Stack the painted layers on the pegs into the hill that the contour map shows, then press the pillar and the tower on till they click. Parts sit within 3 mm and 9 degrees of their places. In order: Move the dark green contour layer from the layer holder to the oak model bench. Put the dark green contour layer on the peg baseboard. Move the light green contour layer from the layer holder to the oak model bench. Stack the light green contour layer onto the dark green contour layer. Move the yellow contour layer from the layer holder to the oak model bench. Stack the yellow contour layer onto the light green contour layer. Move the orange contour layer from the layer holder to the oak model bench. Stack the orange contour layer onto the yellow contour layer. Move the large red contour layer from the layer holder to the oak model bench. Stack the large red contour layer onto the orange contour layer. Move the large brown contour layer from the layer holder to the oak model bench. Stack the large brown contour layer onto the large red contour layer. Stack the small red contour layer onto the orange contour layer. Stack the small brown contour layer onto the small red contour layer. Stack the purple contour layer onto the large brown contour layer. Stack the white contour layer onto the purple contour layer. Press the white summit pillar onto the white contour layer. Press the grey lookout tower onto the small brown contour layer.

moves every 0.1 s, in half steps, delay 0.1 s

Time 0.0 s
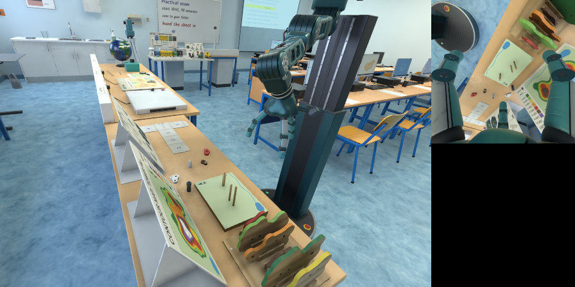C529 R556578403500600500415500447148t500416653i573542653m427542653e575500446

hold
B501500505
B504500519
B509500537
R503502496 B513501553
B515501562
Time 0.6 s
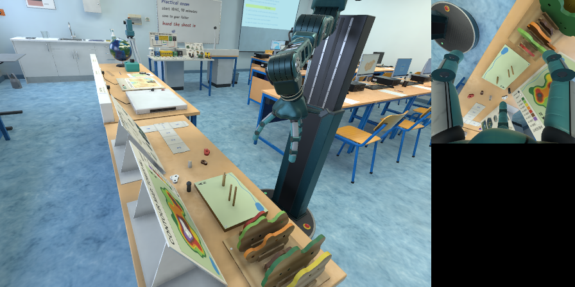C529 R564578396500600500419500441148t500416653i573542653m427542653e578500442

R503502494 B515501565
B514501561
B512501552
R499496504 B509500536
R497498504 B504500518
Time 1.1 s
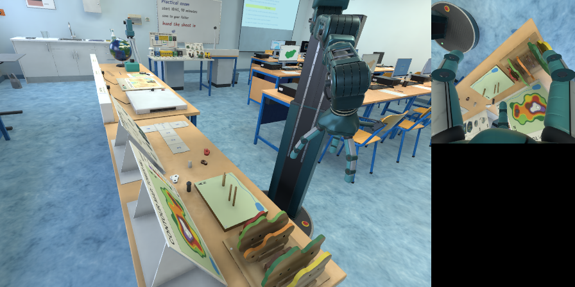C529 R589579378500600500434500425148t500416653i573542653m427542653e593500426

R496500503 B506500507
R496500503 B518500508
B533501517
B546501525
B554501528
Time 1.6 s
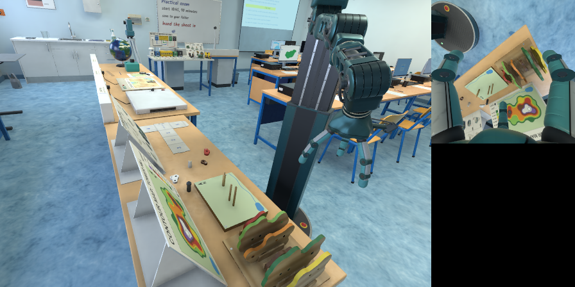C529 R591577370500600499439499421148t500416653i573542653m427542653e593500418

R497506490 B557502529
B554502529
B546501524
R505494509 B533501516
R501496508 B517500509
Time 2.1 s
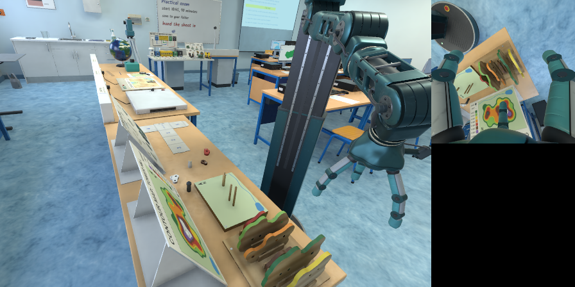C529 R589579342500600500447500415148t500416653i573542653m427542653e588499392

R501496508
hold
hold
hold
hold
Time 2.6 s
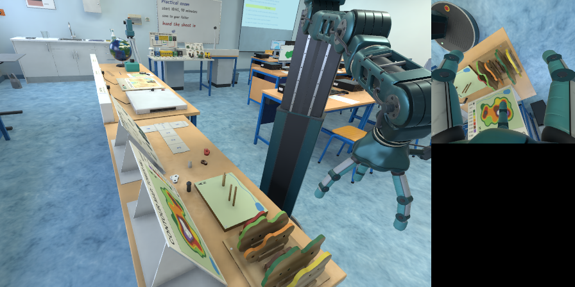C529 R589578341500600500447500415148t500416653i573542653m427542653e586499388

hold
hold
hold
hold
R498502500500506500500t500506500i495497500m505497500
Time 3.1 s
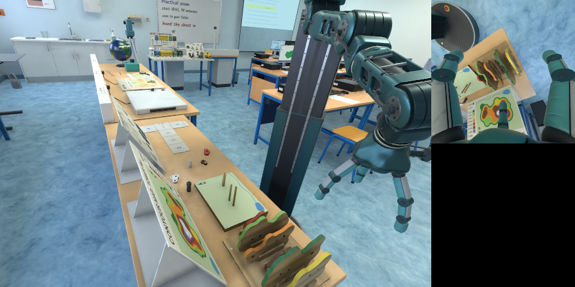C529 R589578341500600500447500415148t500416653i573542653m427542653e587499388

R495508495500510502500t500512500i490494500m510494500
R491512493500514502500t500511500i490494500m510494500
R491512493500518502500t500509500i491495500m509495500
R489514494499522504500t500506500i491495500m509495500
R489514494497524504500t500505500i491495500m509495500
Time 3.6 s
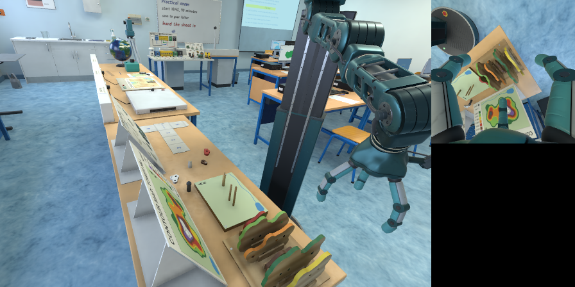C529 R587581339498600500437499422124t500430653i561535653m439535653e586504389

R487518494497526504500t500505500i491495500m509495500e492520503
R487518492497528504500t500507500i491495500m509495500e490518503
R485522492497530506500t500508500i490494500m510494500e490516503
R483522488497532506500t500508500i490494500m510494500e493522509
R485522490497534506500t500508500i490494500m510494500e492548513
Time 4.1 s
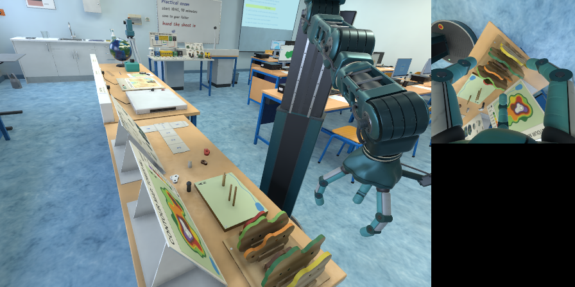C529 R583586338493600499419494441095t500440653i547527653m453527653e583508390

R485522492496534503500t500508500i490494500m510494500e494562517
R485520494496532503500t500508500i490494500m510494500
R486522496495532505500t500508500i489494500m511494500
R486520496493532505500t500512500i489494500m511494500
R486520496494532503500t500512500i489494500m511494500
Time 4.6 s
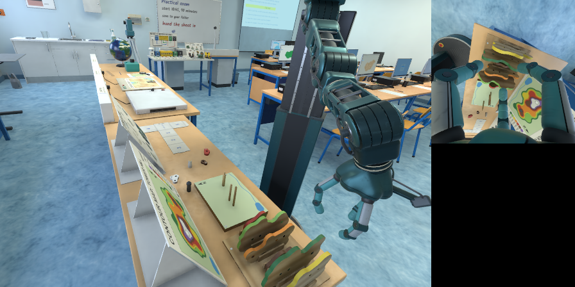C529 R579592336489599499406489469064t500452653i532518653m468518653e581521395

R486520496494532503500t500513500i495497500m505497500
R486520498494532503500t500513499i496497499m504497499
R486520498493532505500t500504499i497498499m503498499
R486518498493534505500t500507498i488493496m512493496
R488518500492532503500t500502500i499500500m501500500
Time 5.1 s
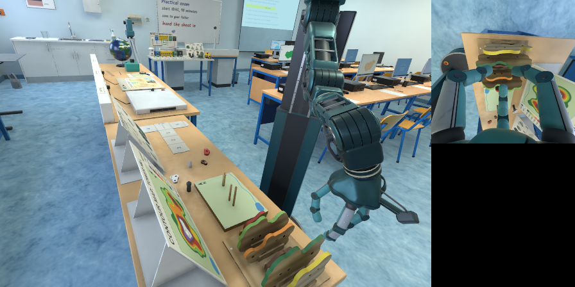C529 R575597335485599497401485500039t500468652i523513652m477513652e581533401

R488518502492532503500t500504501
R488518502492532503500t500503501
R488516502490532503500t500505498i494496497m506496497
R488516502490532503500t500502500i501501500m499501500
R488518502490532503500
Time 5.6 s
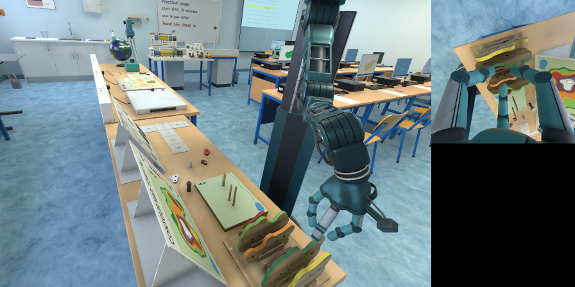C529 R572601335481598494406484531029t500475651i519511651m481511651e581543408

R488518502489532505500t500499501
R489518505490532503500i502501501
R489516505490530503500
R489516505488528502500
R491516505488526502500
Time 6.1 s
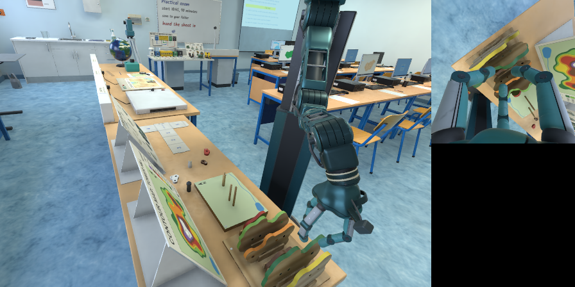C529 R569606336477597491420486558035t500474652i522513652m478513652e583551415

R491514505490526501500
R491512505490524501500
R491512505490522501500
R494512503490520501500
R494512503492520501500
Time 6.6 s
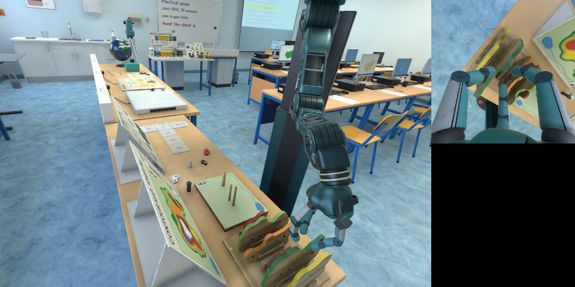C529 R566610337474596487435492576035t500474652i522513652m478513652e585557422

R494510503492518501500
R494510503492516501500
R496508501492514501500
R496508501494512501500
R496506501496510501500
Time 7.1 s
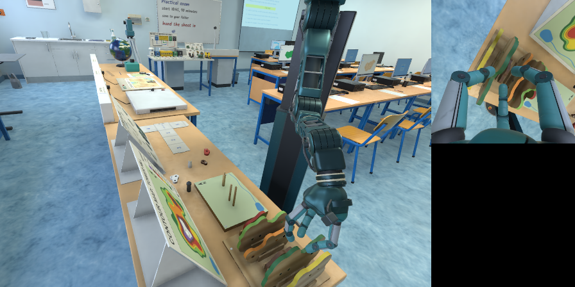C529 R565612338471595485448498585035t500474652i522513652m478513652e586560426

R498504502496508501500
R500502502496506499500
R500502502
hold
hold
R494516497t500505500i496498500m503498500
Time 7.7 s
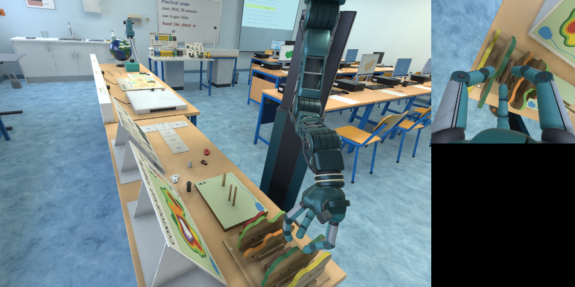C529 R564613338470594484453500588035t500474652i522513652m478513652e587561428

R489530494
R489532494i496498500m503498500
R491526495t500503500i496498500m503498500
R494516497t500501500i499500500m500500501
R498506500500500500500t500505498i493496497m506496498
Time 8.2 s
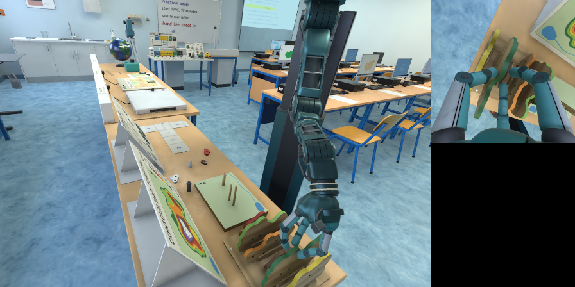C529 R562619337470594484452500588026t500479652i518511652m481511652e586560426

Rt500501500i499499500m501499500
Rt500503499i496498498m504497498
Rt500510495i487493493m513493493
Rt500520489i476486484m524486484
Rt500523487i473484480m527485481
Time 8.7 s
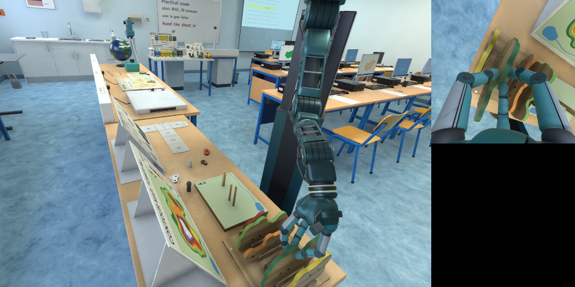C529 R562620337470594484453500588015t500484651i513507650m487508650e586560426

R500498500t500524486i479488484m520489486
Rt500526485i482489486m516490488
Rt500525486i483489487m516490489
Ri483488487m515490489
Ri483488486m515489488
R500494500t500525485i483488486m515489488
R500470500i484487486m515489488
R502442502499496504500i484487487m514488489
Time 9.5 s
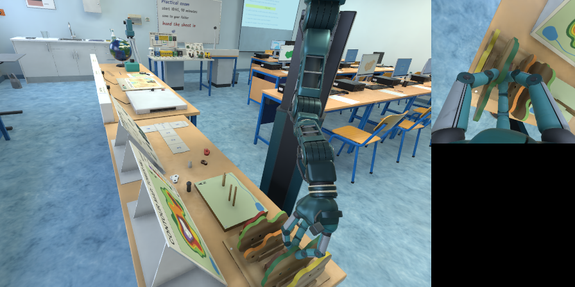C529 R562620337470594484452500588005t500483651i506504648m494504647e586560426

R504420513493482519500i484487487m514488489
R511412526487466537500t500526485i485486487m514488489
R513412540484454548500t500526484i485486486m513487488
R513416552485448552500i485486486m513487488
R509432572489446551500i485485487m513487489
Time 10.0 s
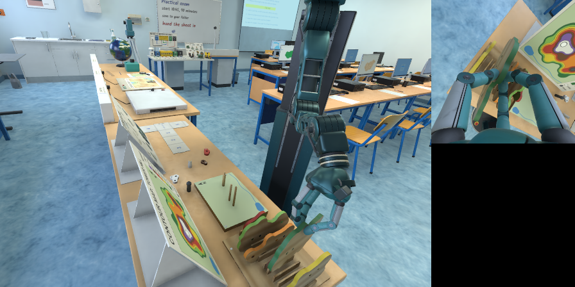C529 R563599341455583468435494575005t500483651i506504648m494504647e590566436

R506450590493444550500i486485487m512487489
R496478608500444544500i486485487m512487489
R488502623505448537500i486485487m512487490
R479522626510454528500i486485487m511487490
R474536622514462520500i487484487m511486490
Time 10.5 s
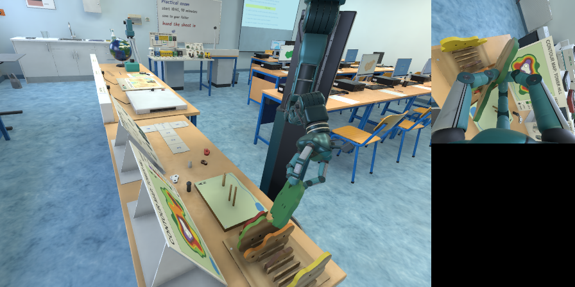C529 R563588366449560438414465537005t500483651i506504648m494504647e595574466

R470544617517470510500i487484487m511486490
R467548615520476505500t500527483i487484487m510486490
R465550612520482503500i488484488m510486491
R465550614518488502500i488484488m509486491
R467550615516492504500i488484488m509486491
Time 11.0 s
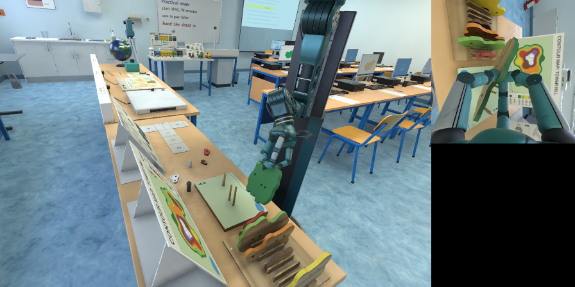C529 R555599397461565434412453506005t500483651i506504648m494504647e606573482

R466548617515496506500i488484488m509486491
R470548617515500510500i489484488m508486491
R474548618514504516500i489483489m508486492
R478544620515510522500i489483489m508486492
R482542621517514526500t500527482i490483489m507486492
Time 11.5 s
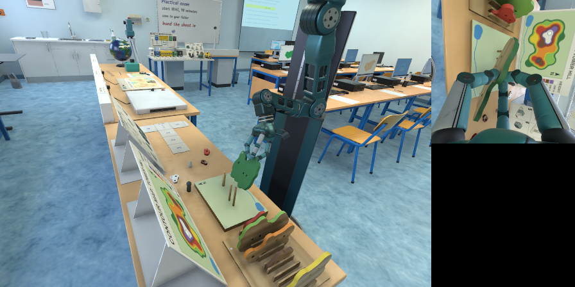C529 R546612429458569441416446497005t500483651i506504648m494504647e619571478

R484546619520516531500i490483489m507486492
R485550617524518535500i490483489m507486492
R484552607523518537500i490483489m506486492
R485554595524518535500i491483489m506485493
R487552581524518533500t500528482i491483489m506485493
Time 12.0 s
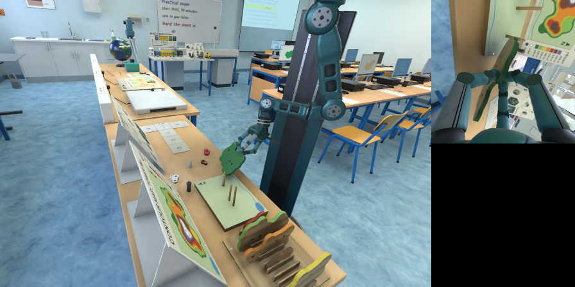C529 R541623460432561459434425496005t500483651i506504648m493504647e630567461

R491550567522518531500i491483489m505485493
R493542554517514524500i491482490m505485493
R497534540514510518500i492482490m505485494
R505536525509508511500i492482490m504485494
R515542512i492482490m504485494
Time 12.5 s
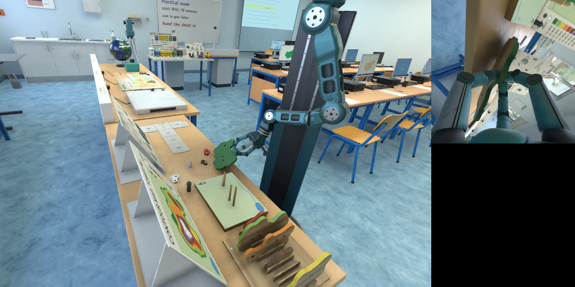C529 R537635476415547477454412490005t500483651i506504648m493504647e624566448

R517548506i492482490m504485494
R516550504t500529481i493482491m503485494
R512544504t500525486i480488484m519489485
R506534503
R504520501
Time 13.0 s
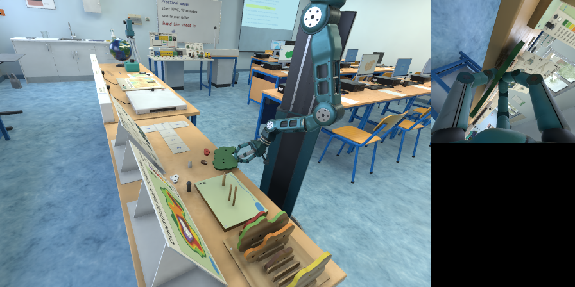C529 R540646479413544479457410490006t500481652i506504647m494504647e618568446

R504508501
hold
hold
Rt500523488i484491488m515491489
Rt500510496i498499501m501500501
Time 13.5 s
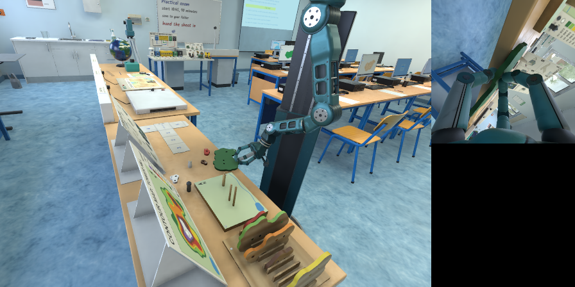C529 R541649479413544479457410490006t500480653i506503646m494503646e617568447

Rt500472506i532518512m465520513
Rt500444502i554531510m444533510
Rt500438498i563537503m438536503
Rt500465496i543525496m461523495
Rt500485495i522513494m480512494
Rt500495498
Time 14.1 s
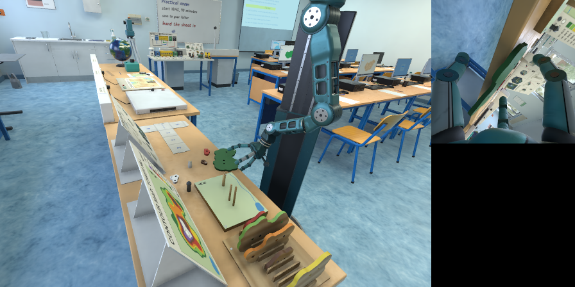C529 R541649479413545479456411489137t500420655i566538656m434538656e617568447

hold
hold
hold
R510490501506490499500
R518480500514480498500
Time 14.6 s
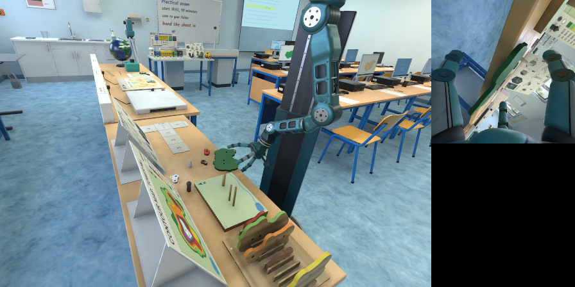C529 R541649479413546479456411489148t500415653i573542653m427542653e617568447

R515474496527464497500
R506474489535450497500t500503500i498499500m502499500
R500470488541440495500t500505500i496497500m504498500
R498470488543436496500t500505500
R495470489545436498500t500504500i496498500m503498500
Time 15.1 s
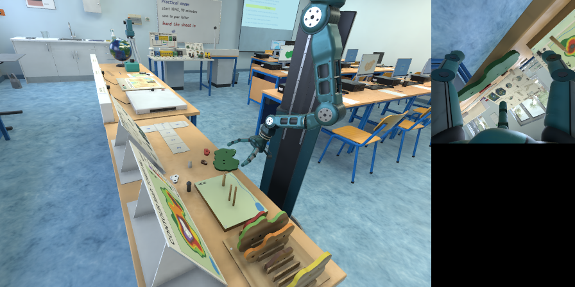C529 R544642477426556462464420452147t500418653i571541653m429541653e621567446

R491474489544436500500t500503500i496498500m503498500
R487476490542434500500t500503500m503498500
R483478492542434500500t500500501i498499501m502499501
R478486495542434500500t500509502i486492503m513492503
R474492497541434497500t500501500i499499500m501500500
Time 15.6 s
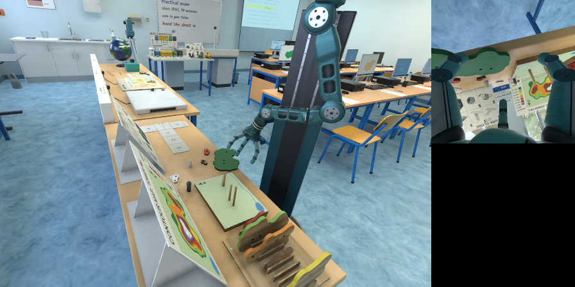C529 R543636474454575452507449414136t500423653i565538653m434538653e627567457

R470500496541434497500t500508501i490494502m510494502
R468504498541432497500t500496498i507504497m494503497
R468510498539432497500i506503498m495503498
R468512498539434497500
R472512496539438495500
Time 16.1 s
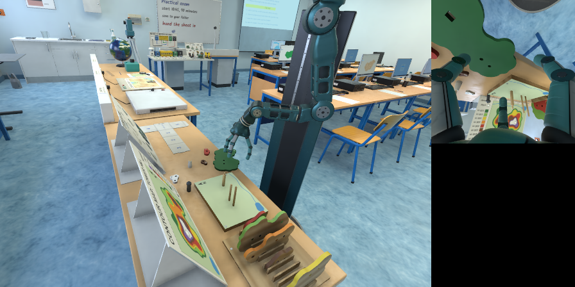C529 R536637473484592465560481422128t500426653i562536653m438536654e620571468

R474514497537442495500
R478514497531450496500
R482510500527458497500
R486508498520466499500
R490508499516474498500
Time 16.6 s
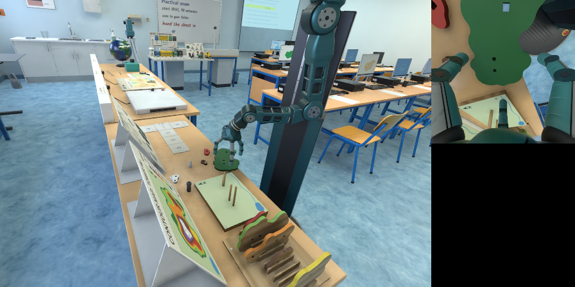C529 R529640473499600493591498459134t500424652i565538653m435538653e611573473

R494504499508486499500
hold
hold
R502518500
R500534500500502500500t500504500i498499500m502499500
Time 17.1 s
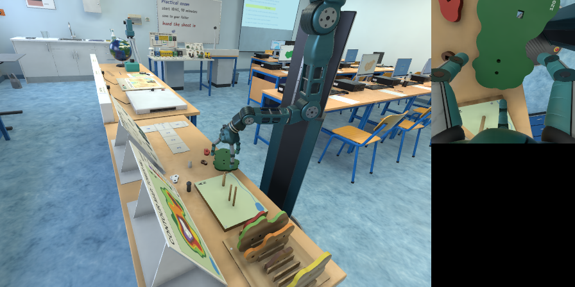C529 R528641473500600500596500470134t500424652i565538653m435538653e610573474

R500538500t500505501i497498501
R500532500t500508501i492496502m507496502
R500518500t500499500i500500499m499500500
Rt500501500i497498500m504498500
R500502500t500504501i493496501m508495501
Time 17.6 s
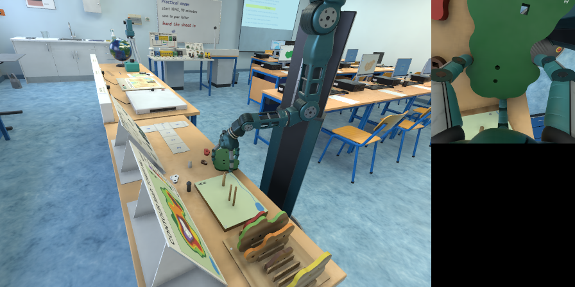C529 R528649473500600500595500470124t500430653i560535654m438536653e608574473

Rt500506501
Rt500509501i489494501m513493502
Rt500508500m512493501
Rt500508500i491495500m512493501
Ri491495500
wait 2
R499476490502498500500
